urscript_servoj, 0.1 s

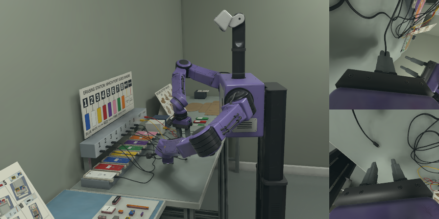R joints 112 29 63 127 -51 -89 -122, 321 -87 114, -9 -16 -98, 86 -52 0, 40. L joints 69 60 79 117 -47 -34 -152, 389 44 62, -3 -84 -54, -1 -54 84, 2. Torso joints 830. Base. Camera 261 1574 691, 9 -97 -24, -100 -8 -5
servoj([1.9554, 0.4988, 1.0957, 2.2142, -0.8940, -1.5551, -2.1370]) # right
rq_move(147) # right
servoj([1.2076, 1.0442, 1.3871, 2.0444, -0.8159, -0.5964, -2.6554]) # left
rq_move(249) # left
set_torso([0.830])
set_base([0.000, 0.000, 0.0000])

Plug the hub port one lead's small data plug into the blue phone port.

servoj([1.8334, 0.4156, 1.1565, 2.1964, -1.0608, -1.5379, -2.3973]) # right
servoj([1.2069, 1.0434, 1.3872, 2.0437, -0.8156, -0.5960, -2.6563]) # left
rq_move(255) # left
set_base([0.000, 0.000, -0.0003])
